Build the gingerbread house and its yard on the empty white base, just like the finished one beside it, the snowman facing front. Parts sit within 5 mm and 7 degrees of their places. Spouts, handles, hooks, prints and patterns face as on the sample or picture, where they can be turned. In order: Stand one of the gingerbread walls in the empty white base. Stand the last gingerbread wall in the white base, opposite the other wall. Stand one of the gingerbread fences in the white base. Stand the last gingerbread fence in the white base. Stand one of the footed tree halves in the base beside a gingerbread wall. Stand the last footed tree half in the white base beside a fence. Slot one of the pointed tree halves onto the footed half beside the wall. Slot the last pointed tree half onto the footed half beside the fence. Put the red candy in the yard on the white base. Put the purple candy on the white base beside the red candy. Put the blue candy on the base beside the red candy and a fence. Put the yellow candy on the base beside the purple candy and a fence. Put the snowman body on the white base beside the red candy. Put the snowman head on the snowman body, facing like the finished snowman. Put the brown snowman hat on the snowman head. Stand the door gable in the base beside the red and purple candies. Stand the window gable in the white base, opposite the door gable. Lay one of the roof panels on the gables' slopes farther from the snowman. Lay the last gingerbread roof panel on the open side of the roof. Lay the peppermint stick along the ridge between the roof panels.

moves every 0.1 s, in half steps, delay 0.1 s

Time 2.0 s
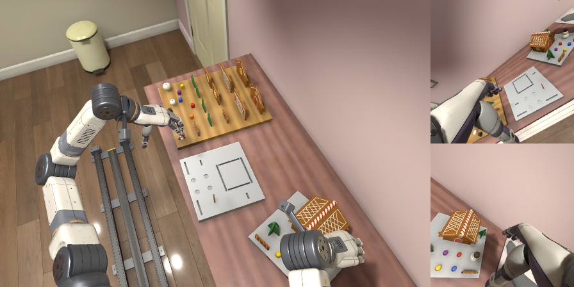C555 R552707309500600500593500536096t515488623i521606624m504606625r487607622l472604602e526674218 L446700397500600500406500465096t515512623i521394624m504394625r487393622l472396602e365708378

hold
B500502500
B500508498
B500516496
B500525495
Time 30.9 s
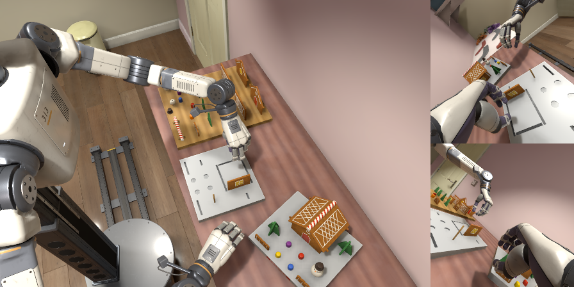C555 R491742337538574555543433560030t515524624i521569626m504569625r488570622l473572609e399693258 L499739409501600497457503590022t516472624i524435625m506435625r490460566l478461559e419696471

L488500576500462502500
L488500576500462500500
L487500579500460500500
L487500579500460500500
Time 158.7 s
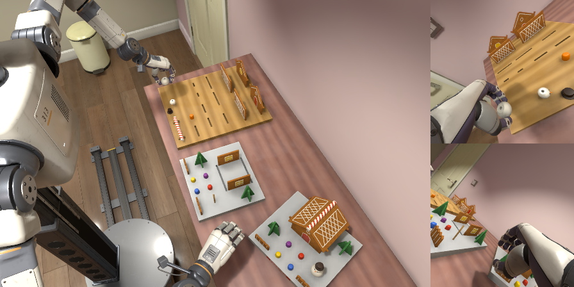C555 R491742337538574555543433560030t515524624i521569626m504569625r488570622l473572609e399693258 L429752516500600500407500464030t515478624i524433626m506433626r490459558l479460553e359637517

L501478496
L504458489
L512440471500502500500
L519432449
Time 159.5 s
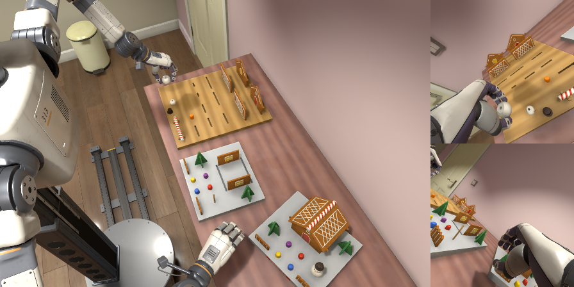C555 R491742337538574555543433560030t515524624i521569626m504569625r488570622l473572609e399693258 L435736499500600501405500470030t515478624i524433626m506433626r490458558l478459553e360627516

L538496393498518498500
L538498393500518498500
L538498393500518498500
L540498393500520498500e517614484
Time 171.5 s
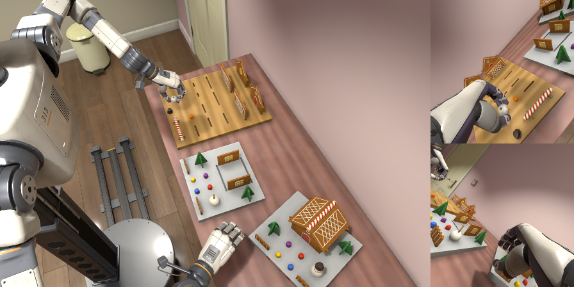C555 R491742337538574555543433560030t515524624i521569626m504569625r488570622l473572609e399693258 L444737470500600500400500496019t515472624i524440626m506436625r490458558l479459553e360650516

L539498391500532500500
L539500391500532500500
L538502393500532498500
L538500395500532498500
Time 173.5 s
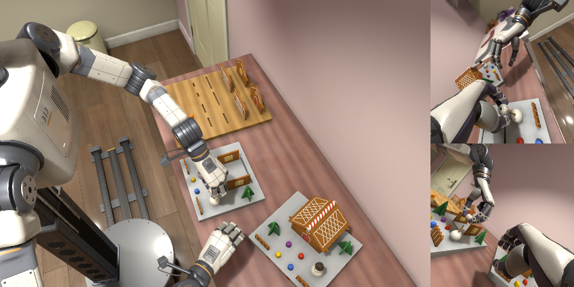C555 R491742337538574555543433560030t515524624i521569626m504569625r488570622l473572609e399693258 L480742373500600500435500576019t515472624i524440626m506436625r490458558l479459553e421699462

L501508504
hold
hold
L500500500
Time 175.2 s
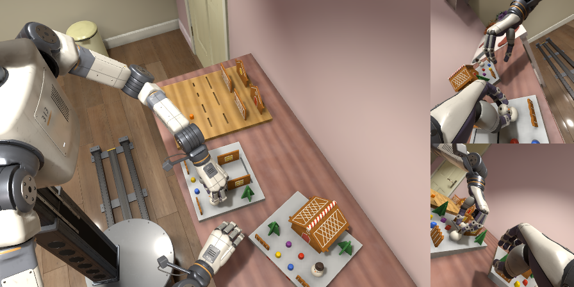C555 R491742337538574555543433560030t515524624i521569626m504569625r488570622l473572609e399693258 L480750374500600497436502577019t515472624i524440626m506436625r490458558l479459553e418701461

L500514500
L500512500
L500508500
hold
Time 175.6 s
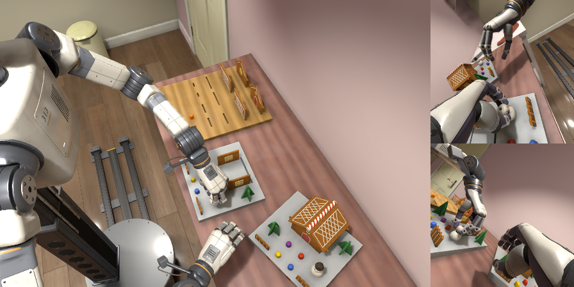C555 R491742337538574555543433560030t515524624i521569626m504569625r488570622l473572609e399693258 L480753374501600497436503577019t515472624i524440626m506436625r490458558l479459553e417702461

hold
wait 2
Lt500495499i500504499
L500498500t500498500i500501500m500501500
Lt500501500i500499500m500499500
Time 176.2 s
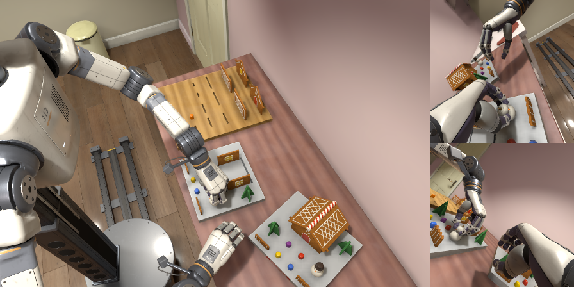C555 R491742337538574555543433560030t515524624i521569626m504569625r488570622l473572609e399693258 L480753374501600497436503577019t515472624i524440626m506436625r490458558l479459553e417702461

L500494500t500503500i499497500m500497500
L500484500t500505500i500495500m500495500
L500468502t500506500i500489500m500493500r500500502l500502502
L498450509t500503500i500492500m500496500r500500504l500501504
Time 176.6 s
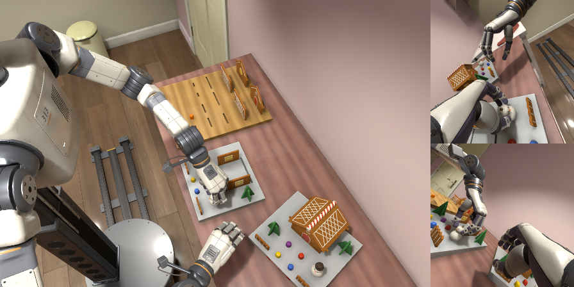C555 R491742337538574555543433560030t515524624i521569626m504569625r488570622l473572609e399693258 L480751374501600497436503577028t515476625i524435626m506432625r490458558l479459553e417702461

L491438523r500501504e509478533
L479444552r500500503l500500503
L465462582r500500502
L459478601500500502500r500500502l500500502
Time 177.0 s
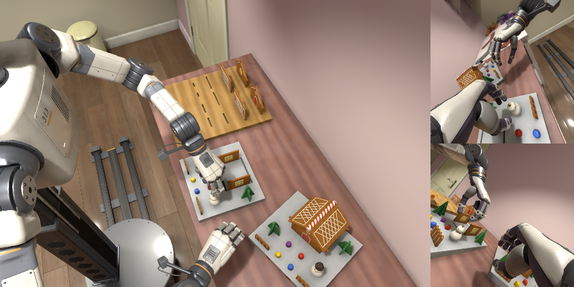C555 R492742337538574555543433560030t515524624i521569626m504569625r488570622l473572609e399693258 L477741380501600497436503577035t515478624i524429626m506429625r490459563l478460557e417699467

L455486604
L455494604r500500502l500500501
L455498604r500501501
L455502604502498502500r500501501l500501501
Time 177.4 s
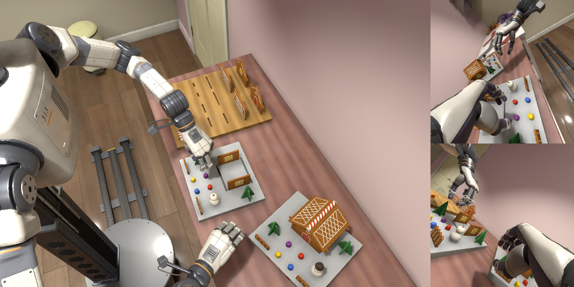C555 R491742337538574555543433560030t515524624i521569626m504569625r488570622l473572609e399693258 L468738401501600497436503577035t515478624i524429626m506429625r490459565l478460559e406693485

L457502604r500501501
L455502604l501501501
L457500604
L455500604
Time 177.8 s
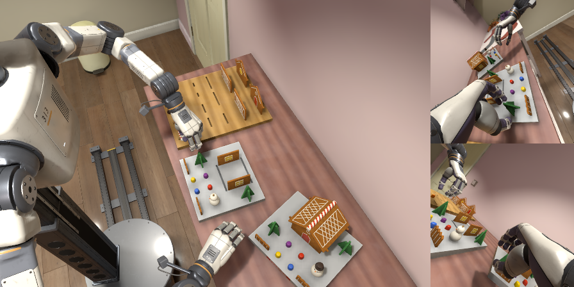C555 R491742337538574555543433560030t515524624i521569626m504569625r488570622l473572609e399693258 L459738422501600498435502576035t515478624i524429626m506429625r490460566l479461560e391683501

L455500604
L456500606502500502500
L457502604
L458502606
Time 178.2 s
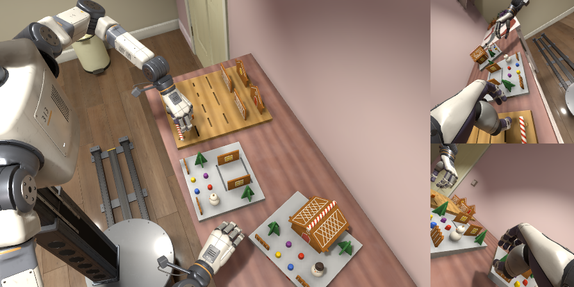C555 R491742337538574555543433560030t515524624i521569626m504569625r488570622l473572609e399693258 L450738443500600499435501576035t515478624i524429626m506429625r490460566l479461560e377668512

L456504606
L457508604500498500500
L457516602
L458530597502500502500
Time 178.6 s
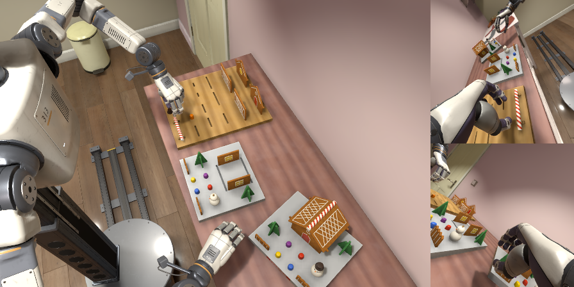C555 R491742337538574555543433560030t515524624i521569626m504569625r488570622l473572609e399693258 L441739464500600499434501576035t515478624i524429626m506429625r490460566l479461560e366651516

L462544588
L473558563
L483564536500500500500
L493556514
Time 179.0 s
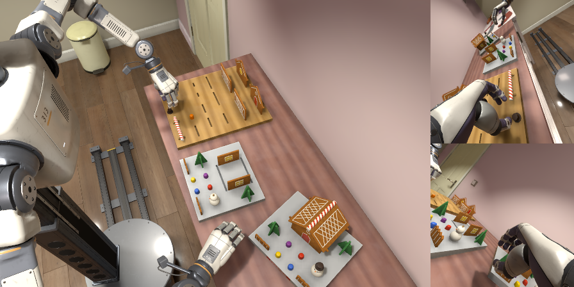C555 R491742337538574555543433560030t515524624i521569626m504569625r488570622l473572609e399693258 L435748480500600500435500576035t515478624i524429626m506429625r490460566l479461560e362646517

L497542505
L500522500
hold
hold
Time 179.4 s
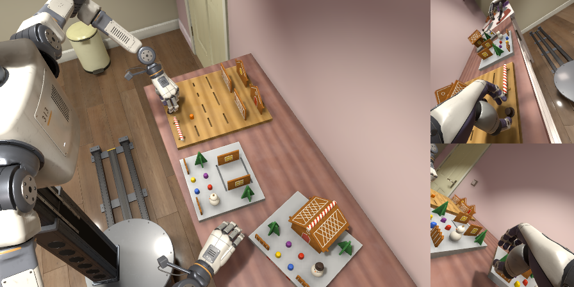C555 R491742337538574555543433560030t515524624i521569626m504569625r488570622l473572609e399693258 L434756481500600500435500576035t515478624i524429626m506429625r490460566l479461560e363652516

L500500500
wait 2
L502512502t500494500i500506500m500504500
L502524502
L500530502i500507500m500504501
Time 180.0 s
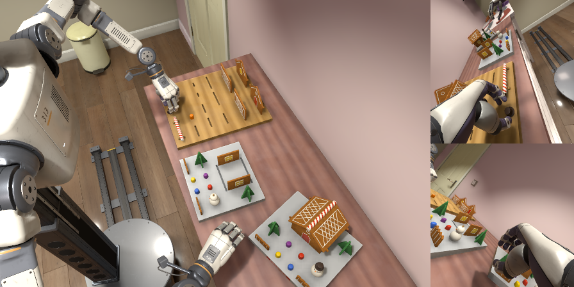C555 R491742337538574555543433560030t515524624i521569626m504569625r488570622l473572609e399693258 L434757481500600500434500576030t515476625i524431626m506431625r490460566l479461560e363652516

L500526500t500495500i500507500m500504501
Lt500496500i500507500m500505500
L500504498t500496500i500507500m500506500
L500500500t500495500i500507500m500506500
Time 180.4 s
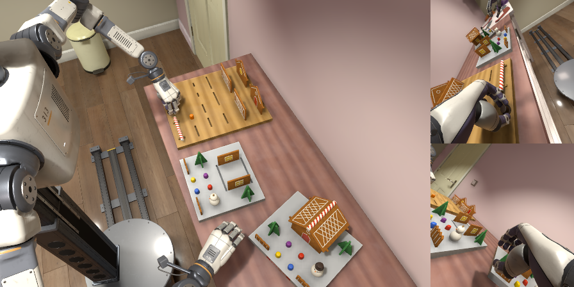C555 R491742337538574555543433560030t515524624i521569626m504569625r488570622l473572609e399693258 L434761481500600500434500576017t515470625i524440626m506436626r490460566l479461560e364656515

Lt500495500i500507500m500506500
Lt500500499i500503499m500506500
Lm500506499
Lt501492498i499505498m500502498l500500499
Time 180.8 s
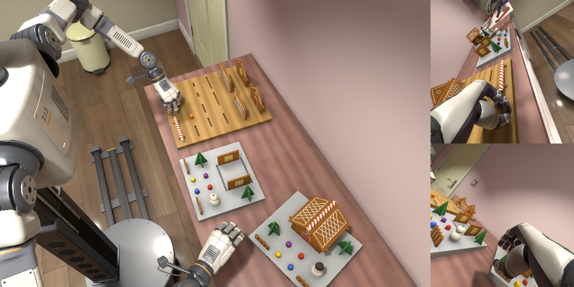C555 R491742337538574555543433560030t515524624i521569626m504569625r488570622l473572609e399693258 L434761481500600500434500576012t514470625i524444626m506442626r490460566l479461560e364656515

L500494500t501488498i499506499m500501498r500500497l500500498
L500478500t501489498l500500497
L500464500m500503498r500500497
L500460500t502493498m500505498r500500497l500500498
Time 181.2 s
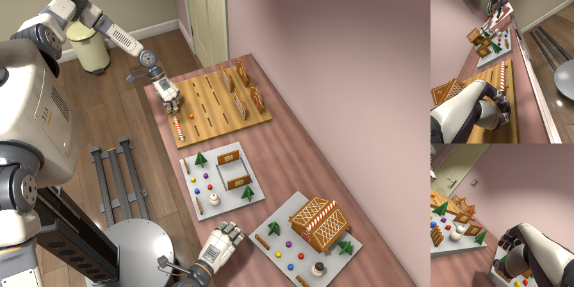C555 R491742337538574555543433560030t515524624i521569626m504569625r488570622l473572609e399693258 L434759481500600500434500576010t514468625i525445627m506441626r490460563l479461557e364655515

L500468500l500499498
hold
Li498506498m500502500r499499499
L500500500
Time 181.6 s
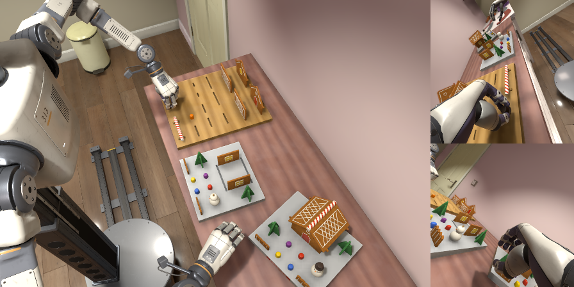C555 R491742337538574555543433560030t515524624i521569626m504569625r488570622l473572609e399693258 L434753481500600500435500576010t514468625i525445627m506443625r491460561l479460555e363650516

Lt502491498m500502499r500499499l500499499
Lr500499499
hold
L500496500t503491498r500499499l501500499
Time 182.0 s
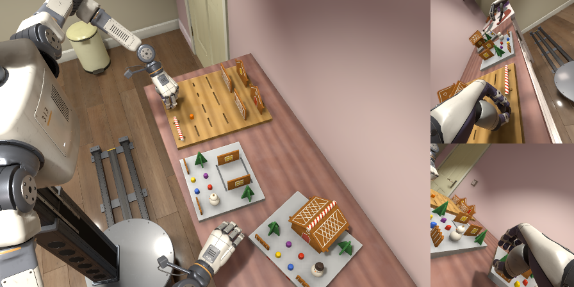C555 R491742337538574555543433560030t515524624i521569626m504569625r488570622l473572609e399693258 L434753481500600500435500576010t514468625i525445627m506442625r490459560l478459554e363650516

L502480498
L504458491
L512438471i498507497r500500499l500500499
L521432448
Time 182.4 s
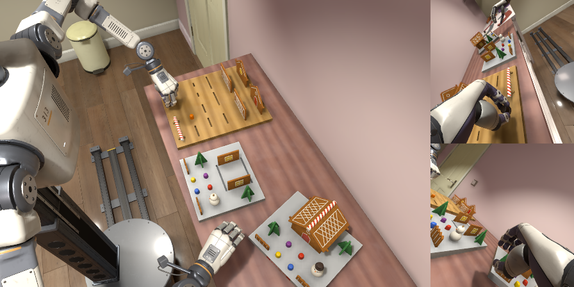C555 R491742337538574555543433560030t515524624i521569626m504569625r488570622l473572609e399693258 L435748480500600500434500576010t515468625i525445627m506442625r490458559l479459554e362647517

L533442425500498500500
L541458409
L544476400498496500500e536552494
L547486395e547562492
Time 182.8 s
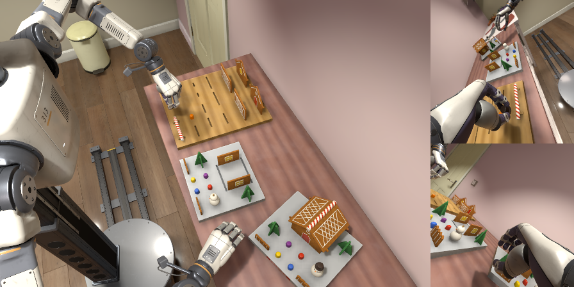C555 R491742337538574555543433560030t515524624i521569626m504569625r488570622l473572609e399693258 L441737465500600500434500575010t515468625i525445626m506442625r490458558l478459553e363647517

L547494395500494500500e554576484
L546498392
L544500394500494498500
L546500394498496498500
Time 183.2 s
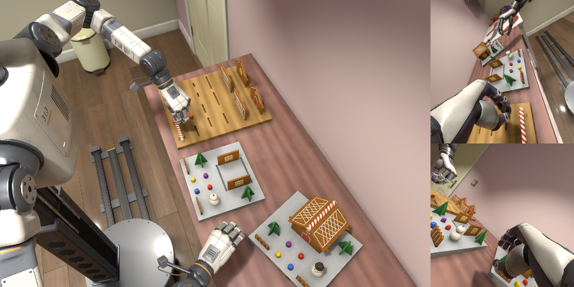C555 R491742337538574555543433560030t515524624i521569626m504569625r488570622l473572609e399693258 L451736444500600500432500573010t515468625i525445626m506442625r490458558l478459553e374662514

L546500394498496500500
L546500394500496500500
L544500394502496500500t502490498
L544500394500496500500r499499499
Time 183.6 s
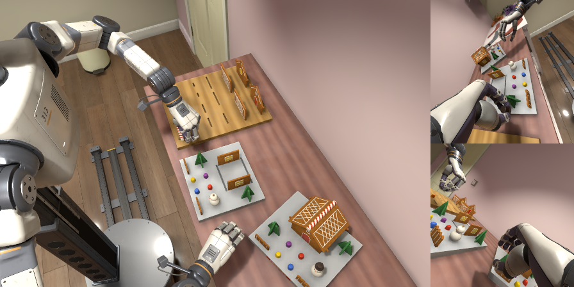C555 R491742337538574555543433560030t515524624i521569626m504569625r488570622l473572609e399693258 L460736422500600499430500571010t515468625i525445626m506442625r490458558l478459553e388680504

L545498396500496500500
L544500394500496498500
L544500394500496498500
L545502396500496500500e568532411
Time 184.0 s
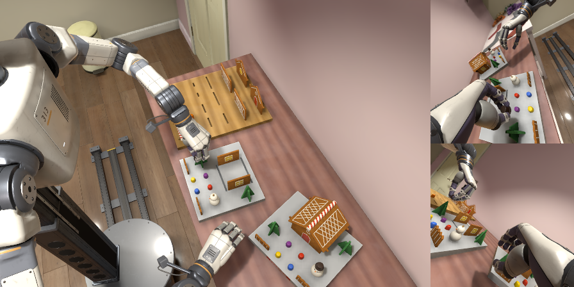C555 R491742337538574555543433560030t515524624i521569626m504569625r488570622l473572609e399693258 L469736401500600500428500569010t515468625i525445626m506442625r490458558l478459553e403692488

L545504396500496500500e566524410
L543508398
L536516412
L528522432
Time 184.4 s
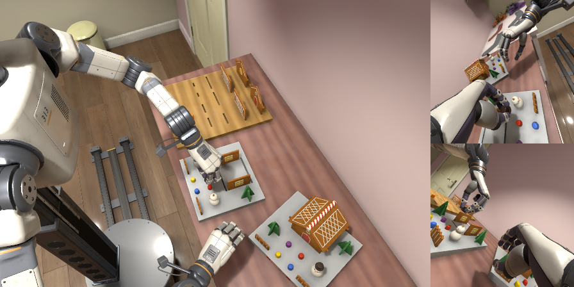C555 R491742337538574555543433560030t515524624i521569626m504569625r488570622l473572609e399693258 L478738381499600500426500568010t515468625i525445626m506442625r490458558l478459553e416698470

L517528464
L505530487
L500522500
hold
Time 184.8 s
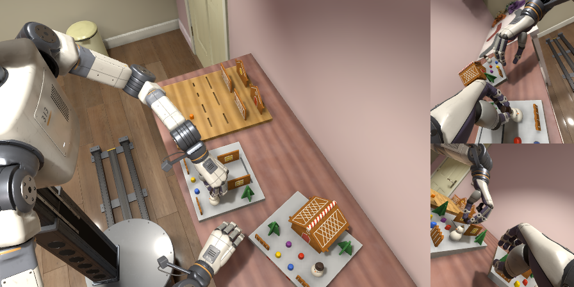C555 R491742337538574555543433560030t515524624i521569626m504569625r488570622l473572609e399693258 L481743374499600500426500568010t515468625i525445626m506442625r490458558l478459553e419700460

hold
hold
hold
hold
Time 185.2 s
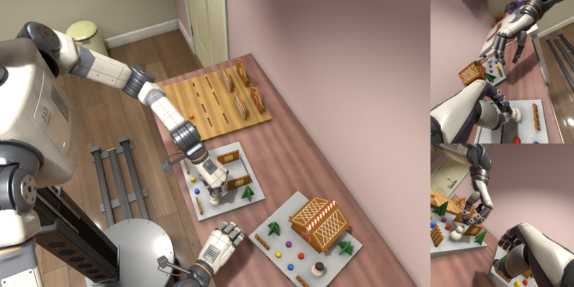C555 R491742337538574555543433560030t515524624i521569626m504569625r488570622l473572609e399693258 L481743374500600499426500568010t515468625i525445626m506442625r490458558l478459553e419701460

hold
L500506502500498498500
L498512502
L498514500
L500512500
